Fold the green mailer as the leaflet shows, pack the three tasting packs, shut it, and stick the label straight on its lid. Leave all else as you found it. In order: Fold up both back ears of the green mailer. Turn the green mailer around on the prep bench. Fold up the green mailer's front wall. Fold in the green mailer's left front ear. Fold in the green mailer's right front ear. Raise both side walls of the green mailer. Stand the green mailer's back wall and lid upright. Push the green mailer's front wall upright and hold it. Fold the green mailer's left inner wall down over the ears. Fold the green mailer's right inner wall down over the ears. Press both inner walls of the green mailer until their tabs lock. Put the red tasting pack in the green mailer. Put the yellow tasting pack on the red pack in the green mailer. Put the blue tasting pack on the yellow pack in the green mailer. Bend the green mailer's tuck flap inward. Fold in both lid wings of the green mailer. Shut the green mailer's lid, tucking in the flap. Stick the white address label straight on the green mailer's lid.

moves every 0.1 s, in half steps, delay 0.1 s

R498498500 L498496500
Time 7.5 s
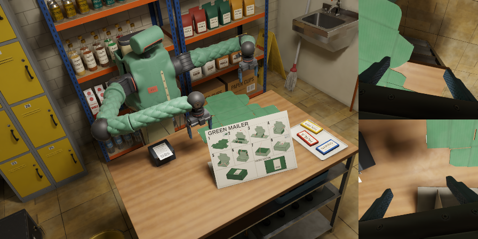C538 R485778562500600500589500545110e360742551 L570785691500600500589500545110e579773809

R498494500
R496490500e508498499 L496490500e504490496
R496484502e508490499 L496482502e504482496
R496476502e508484499 L496476502e502474496
R498470502e510478499 L498472502e504470496
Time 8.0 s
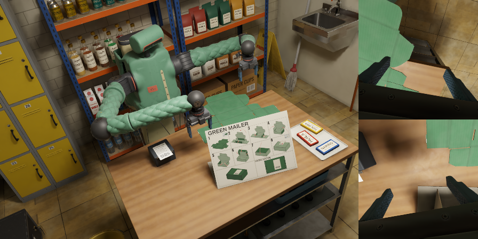C538 R485776562500600500589500545110e360741551 L570782691500600500589500545110e579772809

R498464500e510470499 L498464500e504462496
R498458500e510466499 L498458500e503456494
R496452500e508458499 L496450500e504448496
R496448500e508456501 L496446502e503448494
R498444500e510458501 L496442500e505452492
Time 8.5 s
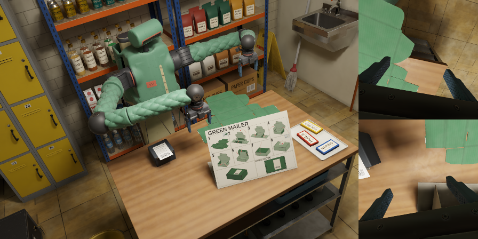C538 R485766562500600500589500545110e360731551 L570772691500600500589500545110e579762809

R498444502e512460501 L498444500e507454489
R498458502e510466499 L498456500e503458494
R496458500e510464499 L498460502e504456496
R496456500e510462499 L498454502e504454496
R496454502e510462499 L496454500e503454494
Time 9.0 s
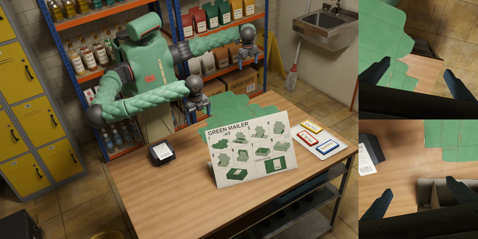C538 R485754562500600500589500545110e360719551 L570760691500600500589500545110e580751808

R496454502e510462499 L496452500e503452494
R498450500e510458499 L496450500e504448496
R498452500e510458499 L496452502e504448496
R498450502e510458501 L496450502e501450494
R496452502e510460501 L498452500e503452494
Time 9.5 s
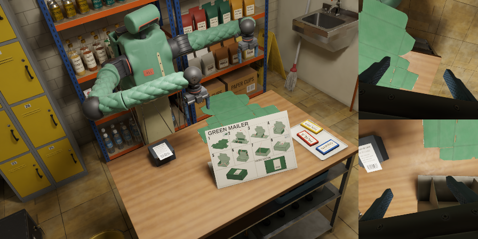C538 R485742562500600500589500545110e360708551 L570748691500600500589500545110e579740808

R496460500e510466499 L498460500e503456494
R496458500e510464499 L496458500e503454494
R498450500e512460499 L496450500e503450494
R496450502e510458499 L496450502e504448496
R496454502e510460499 L496452502e504450496
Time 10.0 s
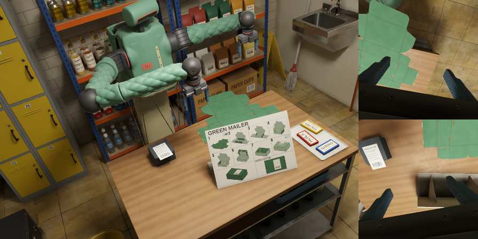C538 R485731562500600500589500545110e360696551 L570738691500600500589500545110e580728808

R496450500e510456501 L498448502e503448494
R498456500e512464501 L498454500e505454494
R498462500e512470499 L496462500e505462492
R498458502e512466499 L496458500e505458492
R496454502e510462499 L498454500e503452494
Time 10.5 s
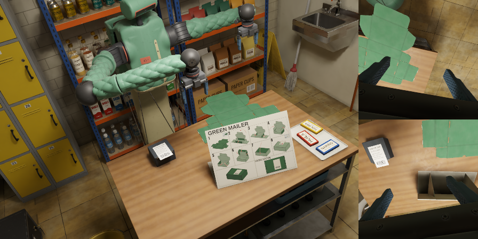C538 R485720562500600500590500545110e360685551 L570726691500600500589500545110e580717808

R496452502e510460499 L496452502e504450496
R496452500e510460499 L496450502e503450494
R496450500e512458499 L496450502e503448494
R496454502e512460499 L496452500e503448494
R496452502e512458501 L496450500e505448494
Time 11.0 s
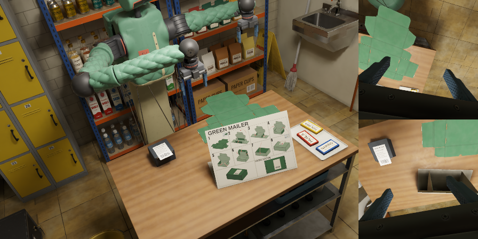C538 R485708562500600500590500545110e360673551 L570714691500600500589500545110e579705808

R496458500e512464501 L496458500e505456494
R496462500e512470499 L496462502e503462494
R498460500e512468499 L498458502e503456494
R498456502e512462499 L498454500e503452494
R496452502e512460499 L496454500e505452494
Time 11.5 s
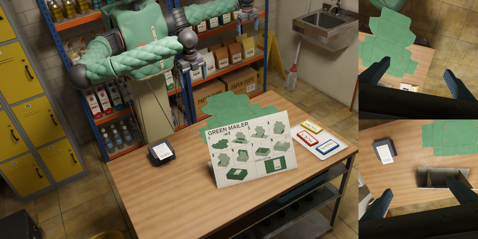C538 R485697561500600500590500545110e360663551 L570703691500600500589500545110e579695808

R496450502e512460499 L496450502e505450494
R496448500e512456501 L496448502e505446494
R496460502e512466501 L496458500e503456492
R496462500e512470499 L496462500e505458492
R496462500e512468499 L496460500e503456494
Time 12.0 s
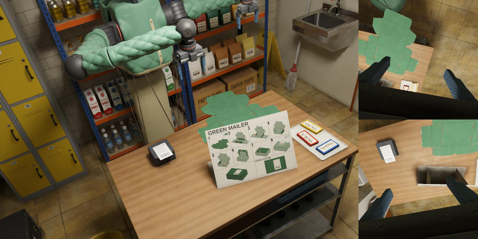C538 R485686562500600500590500545110e360651551 L570692691500600500589500545110e579683808

R496462500e512464499 L496462502e502452498
R496472502e512472499 L496470502e502460498
R496476502e512480499 L496476502e505470494
R496484502 L496484500e505480494
hold
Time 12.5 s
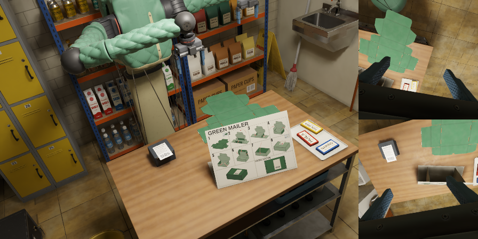C538 R485679562500600500590500545110e360643551 L570685691500600500589500545110e579674809

hold
hold
L496494502
hold
hold
B500503500
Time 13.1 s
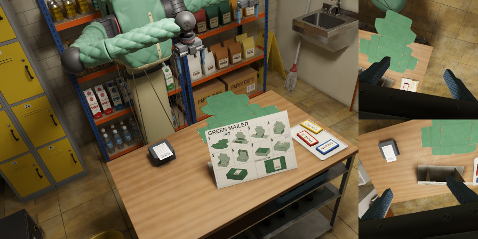C538 R485679562500600500590500545110e360642551 L570685691500600500589500545110e579674809

B500508500
B500514500
B499519500
B499526499
B499531499
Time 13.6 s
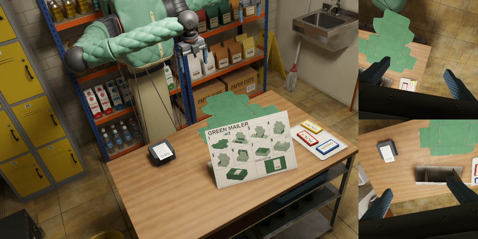C538 R489679564500600500589500545110e365642553 L574684694500600500589500545110e583674812

B499536500
B499539500
B499543499
B499546499
B498549500
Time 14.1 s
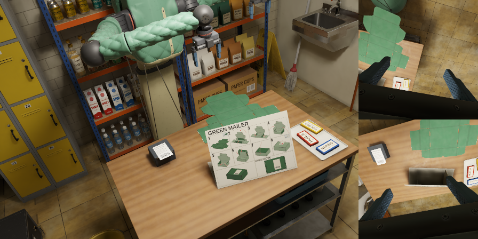C538 R504678572500600500590500544110e381642562 L590685702500600500590500545110e601674820

B498551500
B499550499
B499550499
B498549499
B498546500
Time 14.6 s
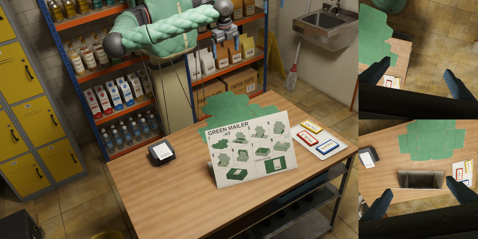C538 R529678585500600500590500544110e404642575 L615685715500600500590500544110e624674832

B499545500
B499541499
B499536499
B499532500
B499526500
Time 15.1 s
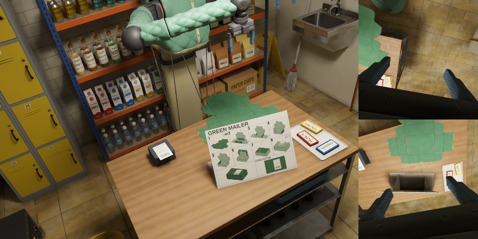C538 R548679595500600500590500544110e422642585 L634685724500600500590500544110e644673842

B499521500
B500515500
B500509500
hold
hold
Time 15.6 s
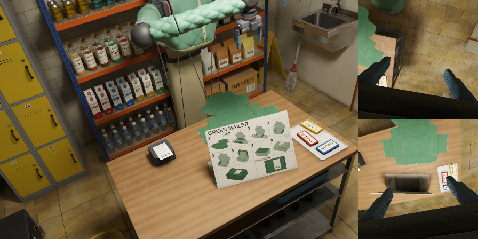C538 R557678600500600500590500544110e431642590 L643685729500600500590500544110e653673846

hold
hold
hold
hold
hold
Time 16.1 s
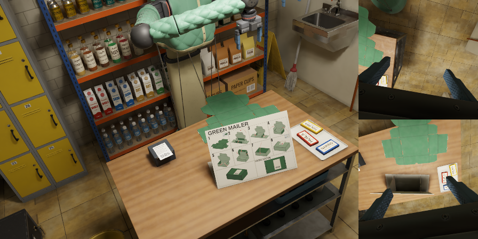C538 R557678600500600500590500544110e432642590 L643684729500600500590500544110e653674847

hold
L494498499
L494500499500502500500
L496502500500504500500
L500504502498504500500
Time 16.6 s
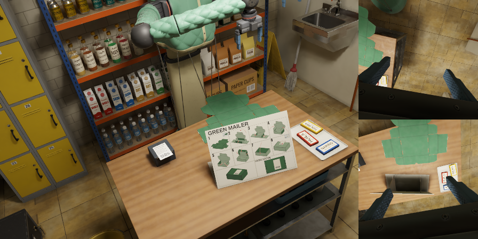C538 R557678600500600500590500544110e431642590 L643685729500600500590500544110e653673847

L500506502498504502500
L500506500498504502500e503504494
L500508498500504502500e507506487
L500510498500506502500
L498512498498508502500
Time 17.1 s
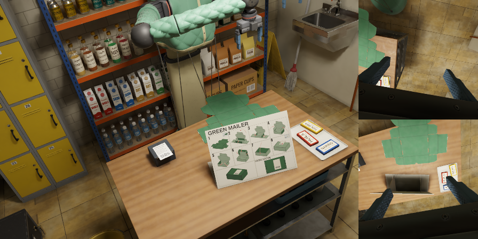C538 R557678600500600500590500544110e432642590 L644687729498600499591502540110e652675847

L498512498498508502500e502506498
L500514498498508502500e503510494
L500516498498508502500e503510494
L500518496496510502500e502508496
R496496500 L499518494496510502500e503510492
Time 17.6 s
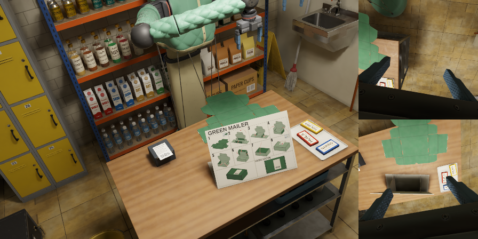C538 R557679600500600500590500544110e432642590 L644692728496600498594504533110e652679847

L500522496496510504500e501512494
L499524494496512504500e501514494
L499524494496512504500e501512494
L497524492496512502500e503514490
R496498502 L495528490496514502500e505516488
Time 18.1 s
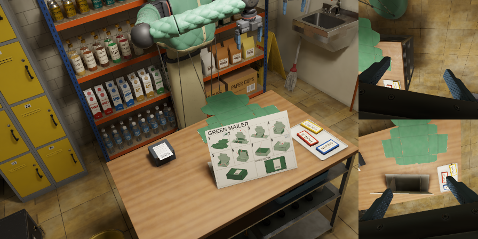C538 R557678600500600500590500544110e431642590 L645699726492600496597509523110e651684848

L495528488494516504500e503516490
L495532488494516504500e503516488
L495530486494516504500e503518490
L493532487494516504500e505516484
L491534485494518504500e505518486
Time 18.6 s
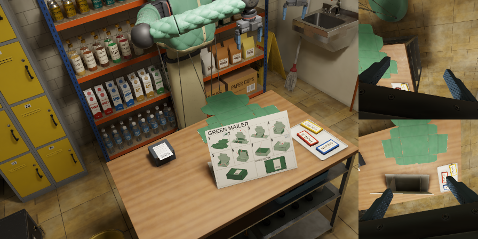C538 R557679600500600500590500544110e431642590 L645707722487599493599513509110e650691846

L491536483494520502500e505520484
L488536479492520503500e504520482
L486536477492520505500e506520479
L484538475492520505500e506524481
L484538473492522505500e508520477
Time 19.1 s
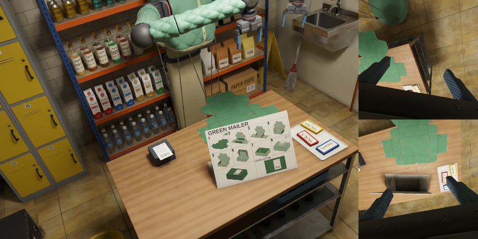C538 R557679600500600500590500544110e431642590 L643718717482598491598517490110e650699843

L482538473492522503500e508518475
L478540472490524503500e508520473
L475538468490526503500e510520471
L473538468490526503500e509522467
L471538464490526503500e509524465
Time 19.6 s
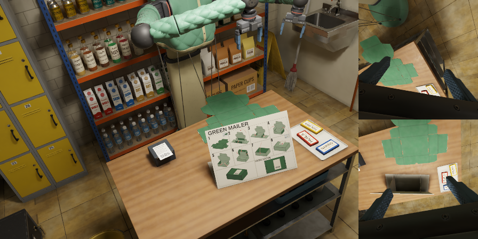C538 R557679600500600500590500544110e431642590 L638729709476596488593519468110e650707838

L471538462490526503500e511522463
L469536460488526503500e509524459
L465538461488528501500e509528459
L463536461488528501500
L460534459488530501500
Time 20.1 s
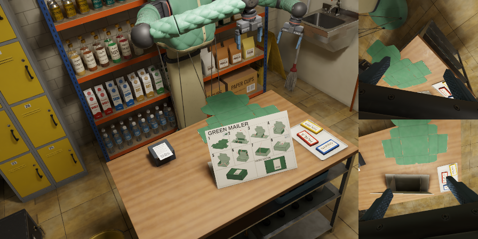C538 R557679600500600500590500544110e432642590 L631740698471595486582517445110e652714830

L458532457488530501500e508528449
L456532458488530499500e508526447
L454532458488530499500e507528445
L454530458488530499500e505530443
L454528458488532499500e507526441
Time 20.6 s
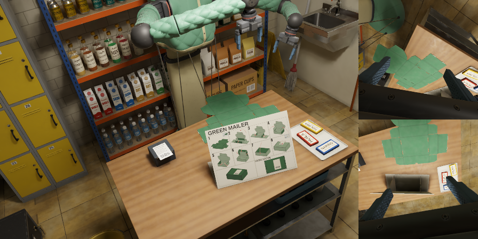C538 R557678600500600500590500544110e432642590 L622749688467593485565511425110e654720819

L452526458488532497500e507524441
L448526458488532497500e507524439
L448524458488532497500e505520437
L451524462488532497500e505516439
L451522464488532497500e505514439
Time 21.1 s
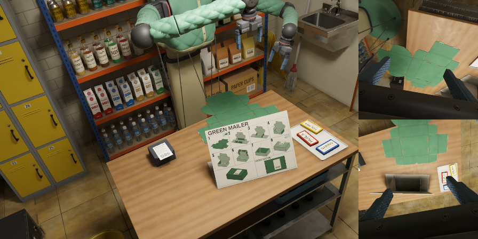C538 R557679600500600500590500544110e432642590 L608758675464592486537501407110e656724805

L451522464488532495500e507512439
L453520466490532495500e507506437
L453520468490532495500e507504437
L453520470490532495500e507502439
L454520474490532495500e505500441
